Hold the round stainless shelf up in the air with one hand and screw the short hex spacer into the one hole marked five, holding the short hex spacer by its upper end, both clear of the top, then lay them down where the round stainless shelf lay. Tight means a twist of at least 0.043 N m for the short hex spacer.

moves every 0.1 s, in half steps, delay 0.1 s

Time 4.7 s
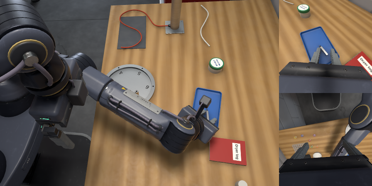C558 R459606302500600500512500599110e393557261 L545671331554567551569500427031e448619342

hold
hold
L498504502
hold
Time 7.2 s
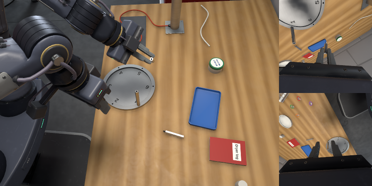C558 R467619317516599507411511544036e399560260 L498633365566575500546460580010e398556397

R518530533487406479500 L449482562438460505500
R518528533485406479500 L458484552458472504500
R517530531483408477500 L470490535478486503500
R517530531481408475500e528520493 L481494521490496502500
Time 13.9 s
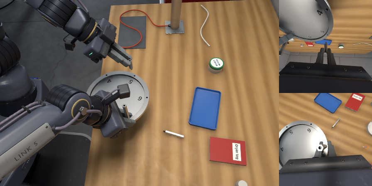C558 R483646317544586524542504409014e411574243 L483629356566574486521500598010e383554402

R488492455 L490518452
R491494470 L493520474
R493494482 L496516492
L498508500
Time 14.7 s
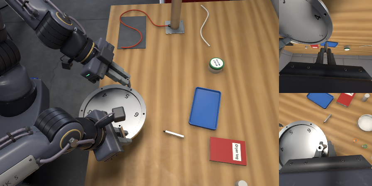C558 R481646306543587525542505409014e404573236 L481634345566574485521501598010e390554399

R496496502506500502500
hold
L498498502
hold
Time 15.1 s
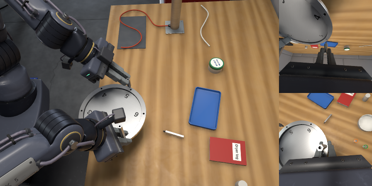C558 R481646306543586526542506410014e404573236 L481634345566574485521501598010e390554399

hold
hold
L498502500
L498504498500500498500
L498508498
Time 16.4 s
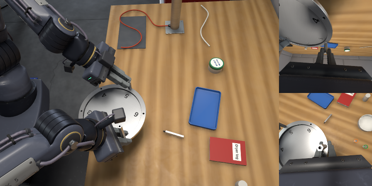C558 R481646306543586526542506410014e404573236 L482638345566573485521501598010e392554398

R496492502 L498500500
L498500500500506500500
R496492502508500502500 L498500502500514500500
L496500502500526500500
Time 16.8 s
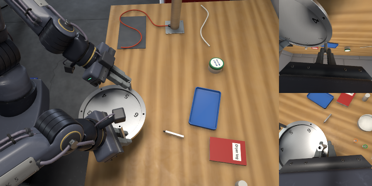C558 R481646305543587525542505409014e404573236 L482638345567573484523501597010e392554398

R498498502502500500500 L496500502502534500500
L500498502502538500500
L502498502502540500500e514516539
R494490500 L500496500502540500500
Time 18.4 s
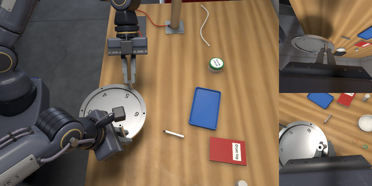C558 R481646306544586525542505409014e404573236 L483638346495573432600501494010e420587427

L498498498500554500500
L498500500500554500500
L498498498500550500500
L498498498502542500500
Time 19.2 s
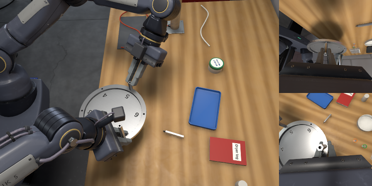C558 R481646306544587524542504409014e403572236 L483638345455573449575501434010e440600412

hold
hold
L498498500500500500511
hold
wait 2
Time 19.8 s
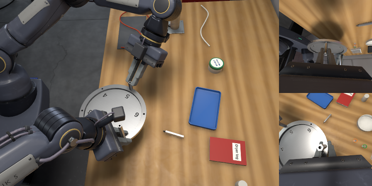C558 R481646306544587524542504409014e403572236 L483638345454573450574501433015e441600411

R496494502506500502500
R496494502508500502500
hold
R496494500
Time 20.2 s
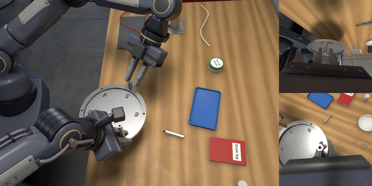C558 R481646306544586525542505409014e403572236 L483638345454573450574501433021e441600411

R496494500506500502500
hold
hold
R496494502506500504500 L496498500500490500500
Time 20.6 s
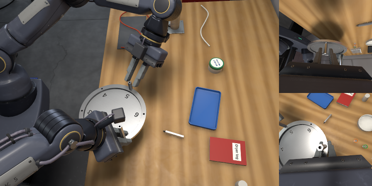C558 R481646305544586525542505409014e403573236 L483638345454573450574501433021e441600411

L496498500502476498500
R496492502506500502500 L496498500504456496500
L496498500506438496500
L496498500512428495500e424442546
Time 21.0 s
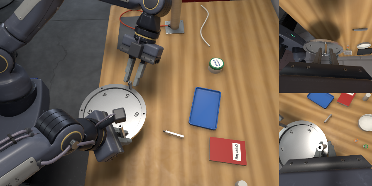C558 R481646306543587526542506409014e404573236 L483638345468575442588501453021e435596417

L496498500514428495500
L496498498516428497500
L496500498516426499500
L496500498516424501500
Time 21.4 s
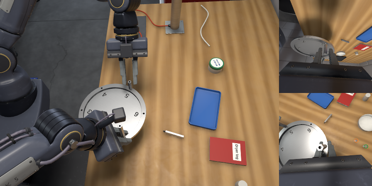C558 R481646306543587526542506409014e403573236 L483639345503582443600501506021e419582423

L496498498516422503500
L498498498516422507500
L498498498514420509500
R498494500 L498498498513418513500
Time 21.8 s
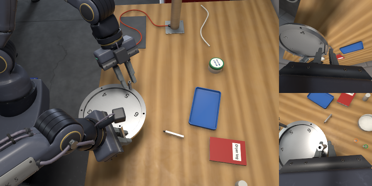C558 R481646306543587526542506409014e404573236 L483639345528589463580500561021e406566413

L496498498513418515500
L498498500511414518500
L498500500507414518500e534500456
L498500500503412518500
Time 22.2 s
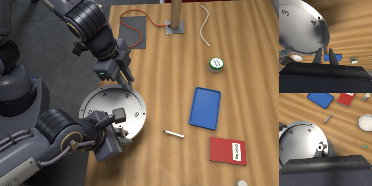C558 R481646306543586526542506409014e404573236 L483639345531594490528500596021e406561401

L498500500501412518500
L498498498497408520500
L498500498493408520500
L498500500489410519500
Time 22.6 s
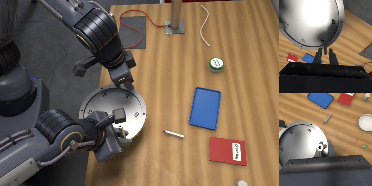C558 R481646305543586526542506409014e404573236 L483639344517598507462500592021e414562392

L498500502487408515500
L498500500485406513500e518510491
L498500500484408509500
L498498502490432504500
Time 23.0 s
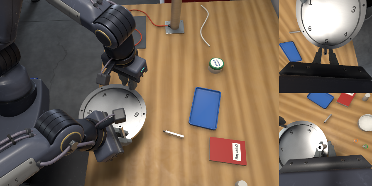C558 R481646305543586526542506409014e404573236 L483639344502600503411500546021e419564387

L498496500496458500479
L498498500500480500500
L498500500500494500500
hold
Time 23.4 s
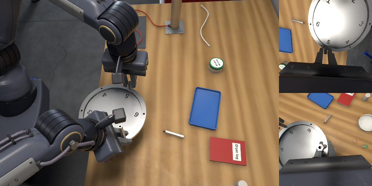C558 R481646305543586526542506409014e404573236 L483639345500600501402500519010e418564387

hold
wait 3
L498498500500546500500
L498498500500592500500
L498498500500606500500
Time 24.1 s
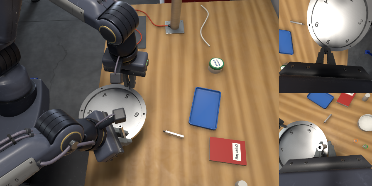C558 R481646305543586526542506409014e404573236 L483639345500600500405500532009e419564387

L498500500500606500500e515514519
L498500500500610500500
L496500500500610500500
L496498500502610500500
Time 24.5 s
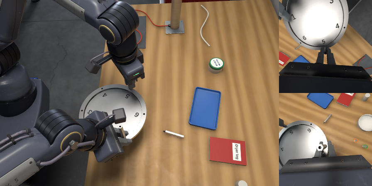C558 R481646305543587526542506409014e404573236 L483639344500600500459500591009e421567391

L498498500502610500500
L498498500500608500500e517518517
L498500500500608500500
L498500500500610500500
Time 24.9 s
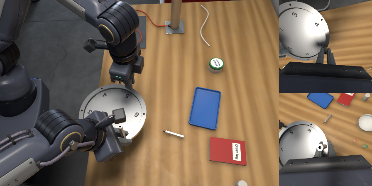C558 R481646305543586526542506409014e404573236 L483639345500600500540500592009e423569395

L498500500500608500500
L498498500500608500500
L498500500500608500500e517522515
L498500498500610498500
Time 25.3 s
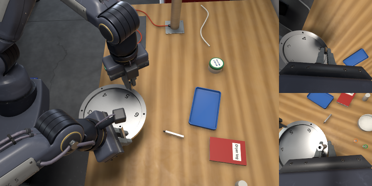C558 R481646305543587526542506409014e404573236 L483639345500600500594500533009e426572398

L496500500500610498500
L496498500502608500500
L498498500502610500500e519526513
L498500498500610500500
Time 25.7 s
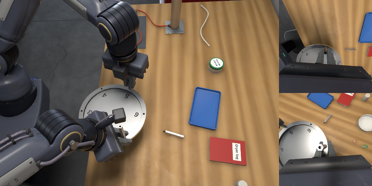C558 R481646305543586526542506409014e403573236 L483639345500600500588500452009e428576401

L498500498500610500500
L498500500500610498500
L498500500500600498512e517524511
R496498502500500500500 L498500500500566500500
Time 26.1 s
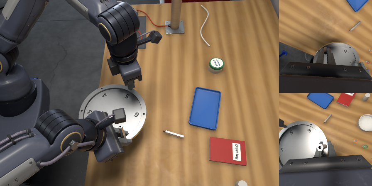C558 R481646305543586526542506409014e403573236 L483640345500600500525500403009e431581404

R496494502 L498500500500522500500
hold
R496492500508500502500
hold
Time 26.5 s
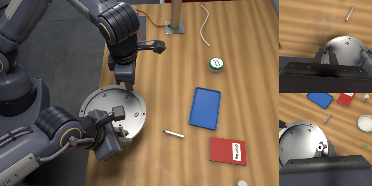C558 R481646306544587524542503409014e404572237 L483640345500600500495500400021e433583405

R496494500508500502500
hold
hold
R496494502506500504500 L496498500500452500500
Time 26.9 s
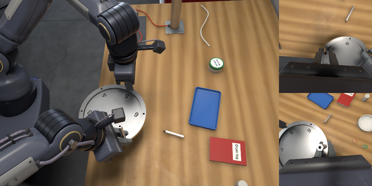C558 R481646306544586525542505409014e403573236 L483640345500600500496500400021e433583405

L496498500500402500500
L498496500500386498500
L498498500500386498500e489482486
L496498500500384500500
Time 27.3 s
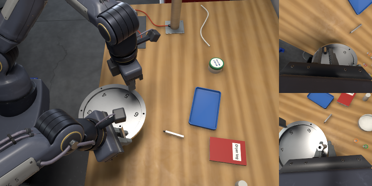C558 R481646306543587526542506409014e404573236 L483640345501600500551500414021e430579403

L496498500500384500500
L498496500500384500500
L498498500498386500500e491486486
L498498500498384498500
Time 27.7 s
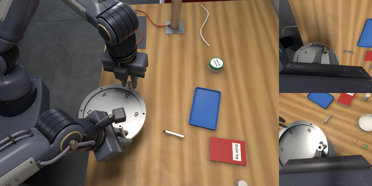C558 R481646306543587526542506409014e404573236 L483639345500600501599500483021e427575400

L498498500500386500500
L496498498500386500500
L498498498500386500500e493488486
Re506506496 L498498500500382500500
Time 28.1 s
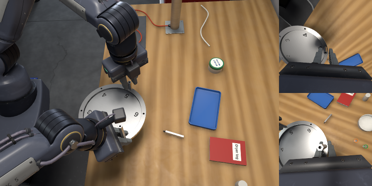C558 R481646306543587526542506409014e404573236 L483639344500600500576500565021e424571396

L498498500500386500500
L498498500500388498500
L498498500500384498500
L496498500498384500500
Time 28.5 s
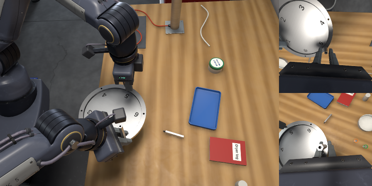C558 R481646306543587526542506409014e404573236 L483639344500600501499499600021e422568393

L498498500498386500500
L498498502500388500500e495494486
L498498500500384500500
L498498500500382498500
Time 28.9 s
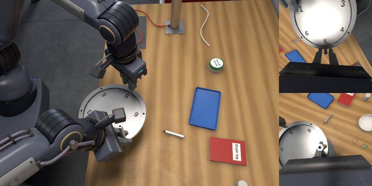C558 R481646306543587526542506409014e404573236 L483639345500600500423500564021e420565389

L498498500500384498500
L496498500500386500500
L496498500500392500479
L498498500500434498500
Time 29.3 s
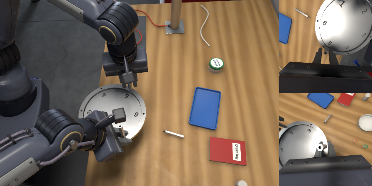C558 R481646306543587526542506409014e404573236 L483639344500600501402500481021e417563385

hold
hold
hold
hold
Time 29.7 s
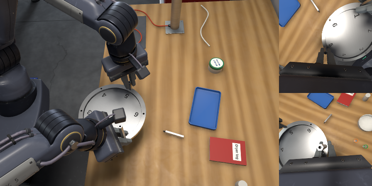C558 R481646306543587526542506409014e404573236 L483639345501600501412501453009e416562383

L498500500500508500500e508506508
L498500500500548500500
L498500500500592500500
L496498500500610500500
